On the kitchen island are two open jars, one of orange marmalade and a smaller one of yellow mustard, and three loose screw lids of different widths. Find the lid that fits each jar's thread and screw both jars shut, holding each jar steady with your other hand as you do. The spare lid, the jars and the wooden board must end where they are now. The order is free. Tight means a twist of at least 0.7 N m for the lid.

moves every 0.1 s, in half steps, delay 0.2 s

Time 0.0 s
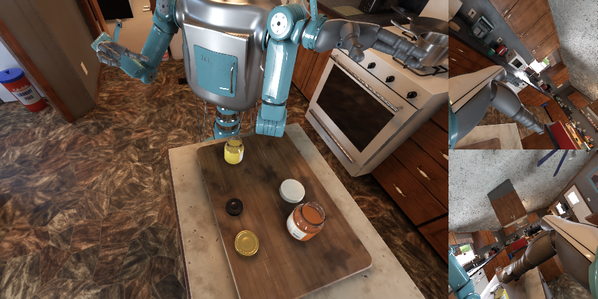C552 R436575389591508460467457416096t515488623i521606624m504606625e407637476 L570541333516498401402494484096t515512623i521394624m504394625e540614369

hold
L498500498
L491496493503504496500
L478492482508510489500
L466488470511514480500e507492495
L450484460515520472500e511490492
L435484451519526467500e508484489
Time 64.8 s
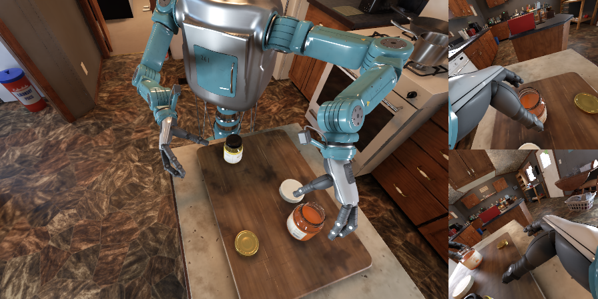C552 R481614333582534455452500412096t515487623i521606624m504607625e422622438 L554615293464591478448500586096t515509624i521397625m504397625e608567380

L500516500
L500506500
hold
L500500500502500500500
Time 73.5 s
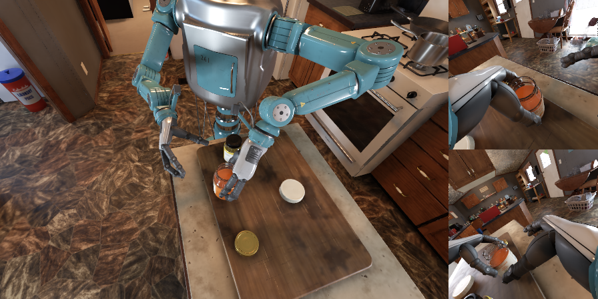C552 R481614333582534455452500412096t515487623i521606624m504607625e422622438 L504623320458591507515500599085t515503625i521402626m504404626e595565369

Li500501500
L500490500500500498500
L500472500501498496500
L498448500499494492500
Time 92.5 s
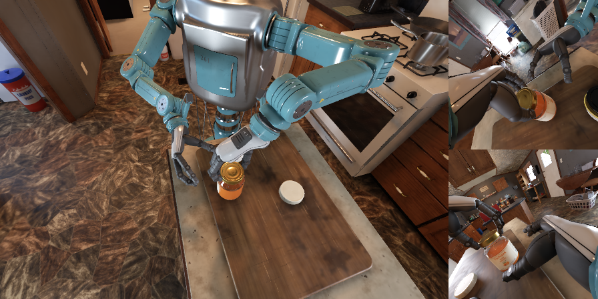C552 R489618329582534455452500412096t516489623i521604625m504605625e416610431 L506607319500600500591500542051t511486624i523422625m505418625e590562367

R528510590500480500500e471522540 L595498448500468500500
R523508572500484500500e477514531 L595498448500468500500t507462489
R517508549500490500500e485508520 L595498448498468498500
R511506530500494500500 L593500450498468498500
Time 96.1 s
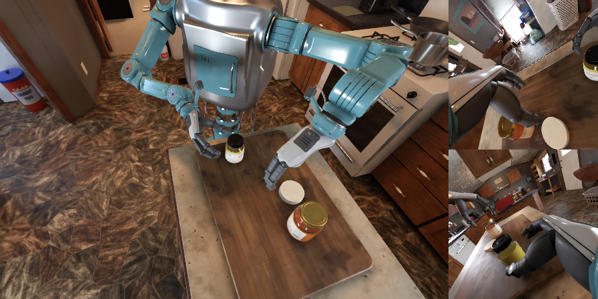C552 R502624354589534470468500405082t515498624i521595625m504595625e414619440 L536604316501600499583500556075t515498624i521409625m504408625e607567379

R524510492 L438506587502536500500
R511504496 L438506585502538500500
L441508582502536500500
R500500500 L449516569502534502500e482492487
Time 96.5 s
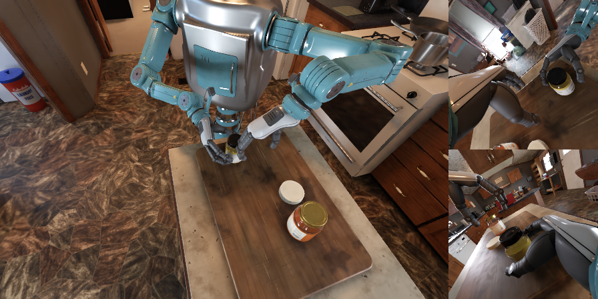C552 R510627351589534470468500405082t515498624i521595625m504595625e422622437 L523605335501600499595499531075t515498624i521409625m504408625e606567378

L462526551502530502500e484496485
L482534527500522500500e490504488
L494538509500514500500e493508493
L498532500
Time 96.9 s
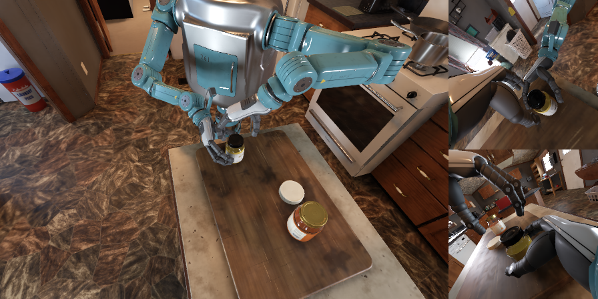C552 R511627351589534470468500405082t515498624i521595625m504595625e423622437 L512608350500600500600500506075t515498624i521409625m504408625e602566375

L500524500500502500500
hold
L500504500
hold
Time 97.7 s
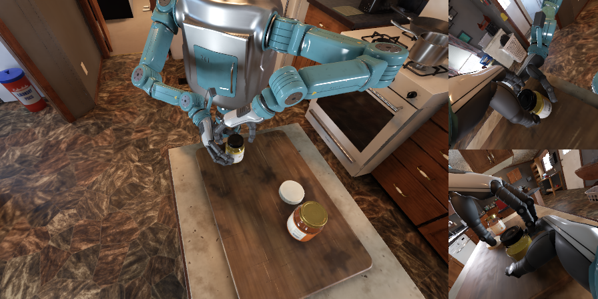C552 R511627351589534470468500405082t515498624i521595625m504595625e423622437 L511616352500600500600500499075t515498624i521409625m504408625e602568374

Rt500512500i500487500m500488500 Lm500501500
R500500500t500511500i500487500m500488500 Lt500492500i500506500m500503500
Rt500502500i500499500m500499500 Lt500499500i500501500
Rt501517498i500491499m500497499
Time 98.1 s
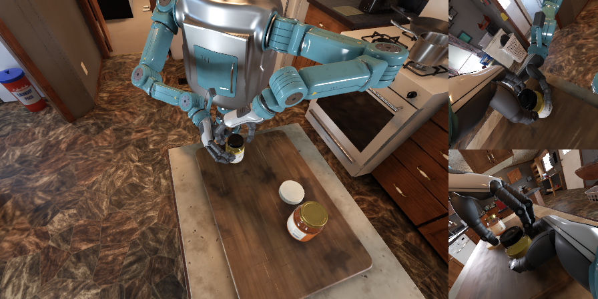C552 R511627351589534470468500405056t515511624i521582625m504582625e423622437 L511616351500600500600500499062t515492624i521415625m504413625e602568374

Rt502531494i500483497m500493498
Rt503537491i499478496m500489498
hold
Rt503537490i499475494m501486497
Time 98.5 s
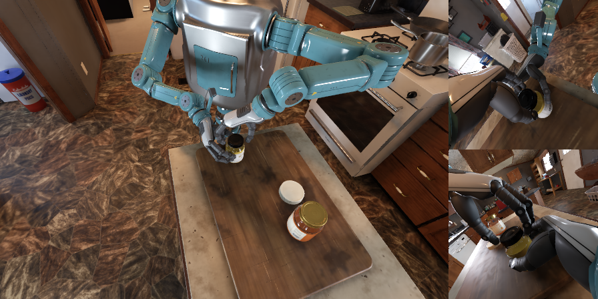C552 R511627351589534470468500405052t515513624i521580625m504581625e423622437 L511616351500600500600500499059t515490624i521416625m504416625e602568374

hold
hold
hold
hold
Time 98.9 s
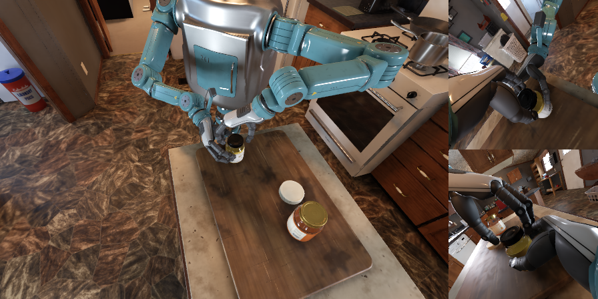C552 R511627351589534470468500405051t515514624i521579625m504580625e423622437 L511616351500600500600500499059t515490624i521416625m504416625e602568374

hold
Lt500495500i500505500m500505500
Lt500490500i500510500m500510500
Lt500488500i500512500m500512500
Lt500489500i500511500m500511500
Lt501492499i500505499m500502499
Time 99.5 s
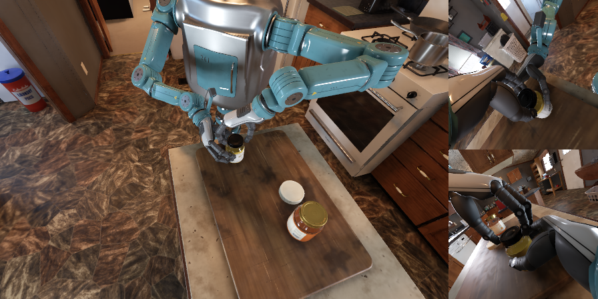C552 R511627351589535470468500405051t516514624i521579625m504580625e423622437 L511616351500600500600500499047t515484624i521423625m505422626e602568374

Lt502477495i499512497m500505497
Lt503464489i499521494m500510496
hold
L500500500500508500500t503464488i499525493m500515496
L500500498500526500500t502465489
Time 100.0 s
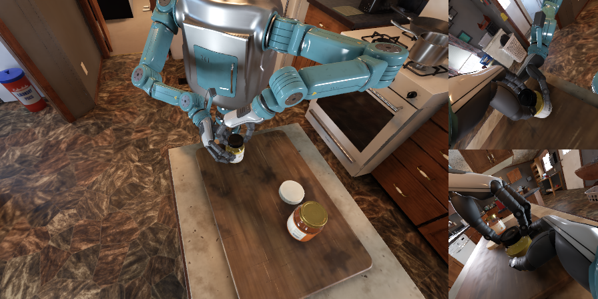C552 R511627351589535470468500405051t516514624i521579625m504580625e423622437 L511616351500600500600500499042t516481624i521424625m504424625e602568374

L499500496500540500500
L499500496500546500500
L498500498500548500500
L498500498500548500500t493464488m502511497
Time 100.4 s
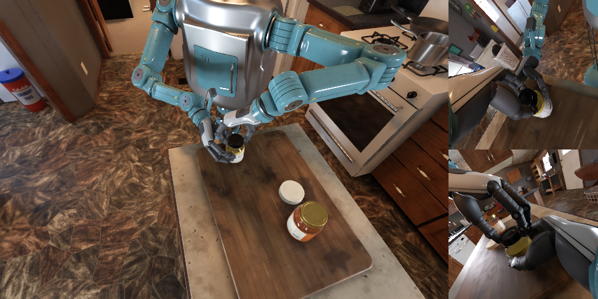C552 R511627351589535469467500406051t516513624i521579625m504580625e423622437 L511616351500600500598500483042t520482624i520424625m503426625e599568372

L498500500500542500500
L500500502500524500500t490464488i501526493m502509497
Rt500539489i499477495m500488498
Lt488464488i502527493
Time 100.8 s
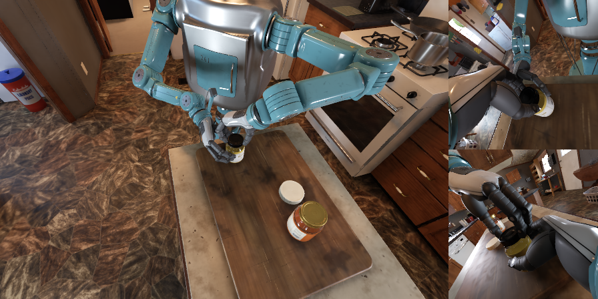C552 R511627351588535468466500406051t517512625i521578625m504579624e423623437 L510616350500600500587500451040t524482624i519424625m503428625e593568368

L502500502500504500500
hold
Lt488464488
L502500502500506500500
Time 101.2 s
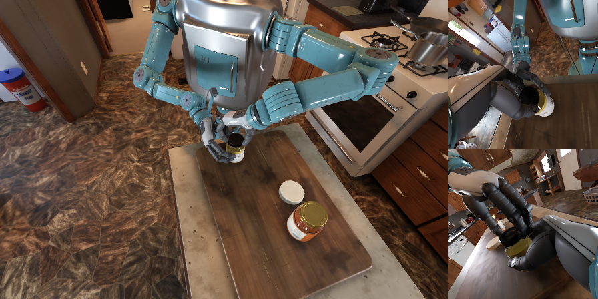C552 R511627351588535468466499406051t517512625i521578625m504579624e424623437 L511616350500600500587500450041t521482624i519423625m503428625e593568368

L501500504500512500500e494494497
L501500504500514498500
Rt499539490 Lt488464487
Lt495467489m501507498
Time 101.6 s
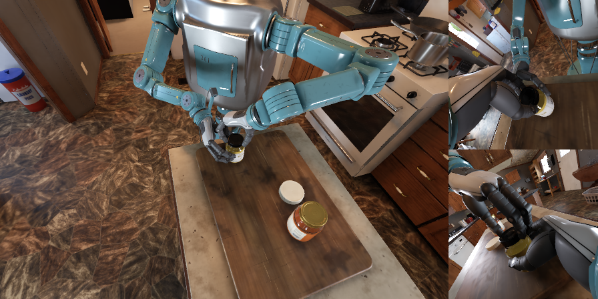C552 R511627351588535468466499406051t517512625i520577625m503579624e424624438 L511616350499600500586500449041t520482624i520423625m503428625e593568368

L503500505500504500500t506476493i500523494m500504499
Lt517483496i499522494m500506499
Rt505540489i499479495 L506504501t516495502i499515497m500505500
L506502499t512507505i499508499m500502501
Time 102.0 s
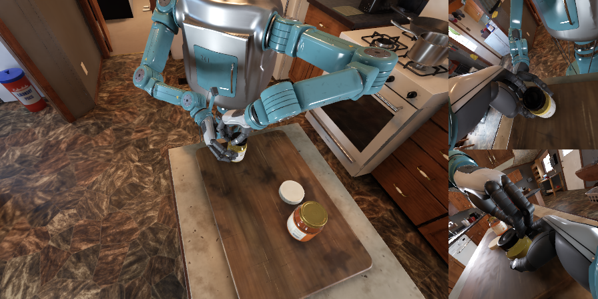C552 R512626351589534469468499405051t512512624i521577625m504579624e424623437 L510615351499600500584501445006t501456616i522434624m505436623e591567367

L504494499t509514507i500503500m499498502
L502484498t509515506i500501500m499497502
Rt506540489 L502470498t508511505i500502500m500500501
L510460502500500500500t507509504
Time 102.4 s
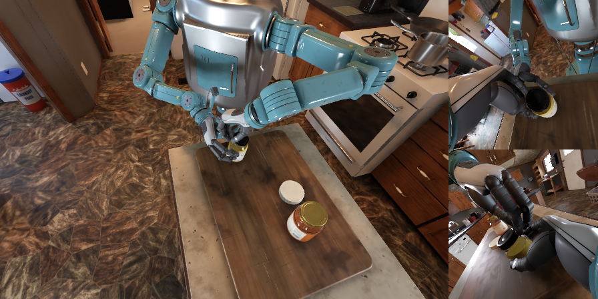C552 R513626351589534470468499405051t512511624i522577625m505579624e424623437 L510614350499600500583501445001t507455618i521439624m505439623e591567367

L523452506496498510500t505508503i500497501m500498501
L539450512495498517500t501509502i500492501m500493501
L544460515495500521500t500508501
L527480510496500514500
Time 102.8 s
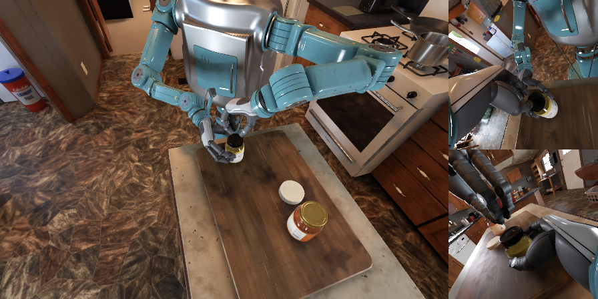C552 R511627351589534470468500405051t516513624i521578625m504580625e423622437 L513605351495600498583503445016t515468624i521437625m504437625e593566368

Lt500502500m500499500
hold
R500500500t502530494i499482497m501490499 L502498500500500500500t500502500i500498500m500499500
Rt500510499i500494499m500497499 L514492502499500504500t500507500i500493500m500493500
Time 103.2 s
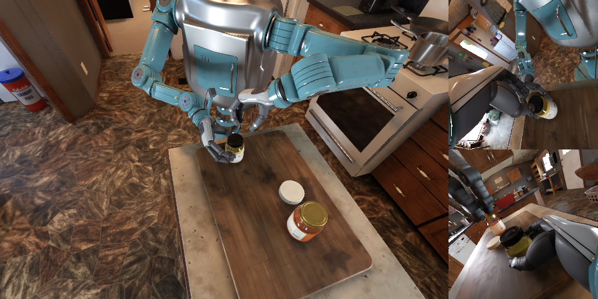C552 R511627351589534470468500405051t515513624i521578625m504580625e423622437 L517601353487599496583509445028t515475624i521432625m504431626e601567374

Rt500499500i500501500m500501500 L526486502497500508500t500513500i500488500m500487500
Rt500499500i500501500 L534482501496500510500t500516500i500484500m500484500
Rt500499500i500501500m500501500 L538480500498500510500t500518500i500483500m500483500
Rt500498500i500501500m500502500 L538480502498500510500t500514500i500486500m500487500
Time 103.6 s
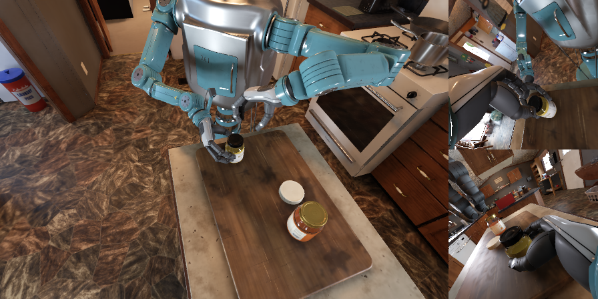C552 R511627351589534470468500405055t516511624i521580625m504581625e423622437 L521598353483598494582511445046t515484625i521422625m504422626e604568376

Rt500494500i500505500m500506500 L536480502496500510500
Rt500490499i500512499m500511500 L536480502496500510500
R496500501t500488500i500515500m500515501 L536480502499500508500
R483494505t500487500i500516500m500517500 L532484501499500508500
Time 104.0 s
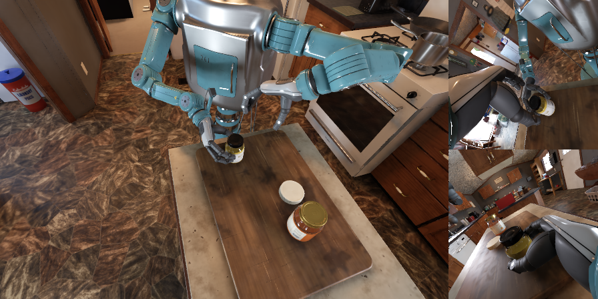C552 R511627351589534470468500405063t516507624i521584625m504586625e423622437 L529594353475597492581516444078t515500625i521406626m504407626e610570382

R466486511i500508501 L524488500499500506500
R449478518t500495500i500504500m500505500
R436472522m500499500 L502498500
R430464523e430466521
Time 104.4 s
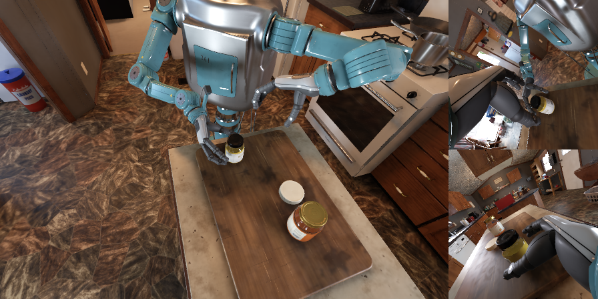C552 R505625353589534470468500405096t515492624i522602626m504604625e419622438 L535591353470595491580520444079t515500625i521406626m504406626e614571387

R430456523
R436452520
R447456518
R461466514
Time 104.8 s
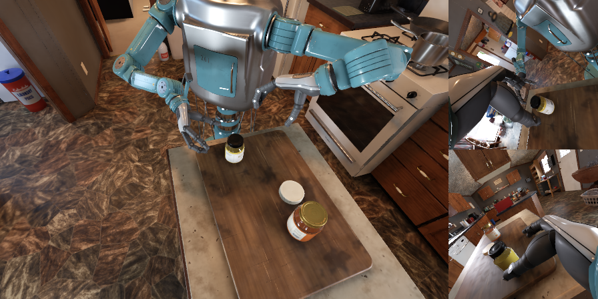C552 R490617358589534469467500405095t515491624i522601626m504602625e405615443 L535591353470595492580520444079t515500625i521406626m504406626e614571387

R474478508
R487490504
hold
hold
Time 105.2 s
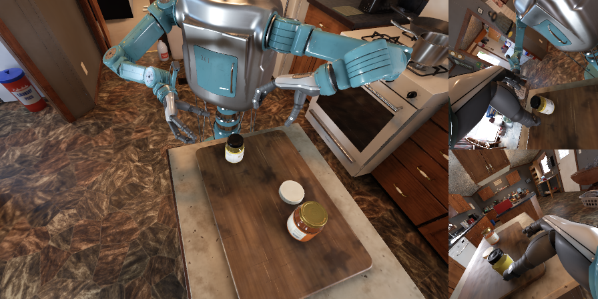C552 R483610360589534470468500405095t515491624i522601626m504602625e397609447 L535591353471595492580520444079t515500625i521406626m504406626e614571387

hold
hold
hold
hold
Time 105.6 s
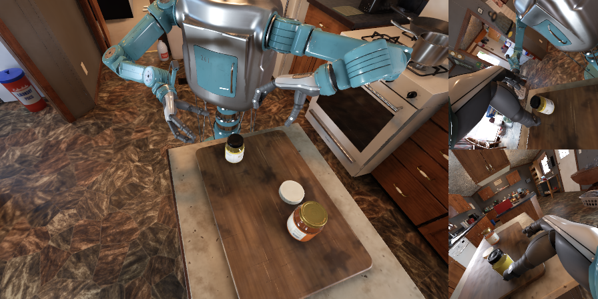C552 R483610360589534470468500405095t515491624i522601626m504602625e396609447 L535591353471595492580520444079t515500625i521406626m504406626e614571387

hold
hold
hold
hold
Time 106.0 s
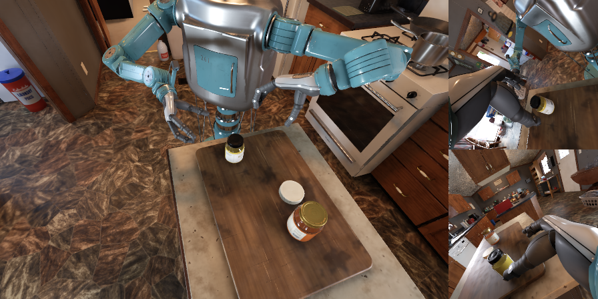C552 R483610360589534470468500405095t515491624i522601626m504602625e396609447 L535591353471595492580520444079t515500625i521406626m504406626e614571387

done
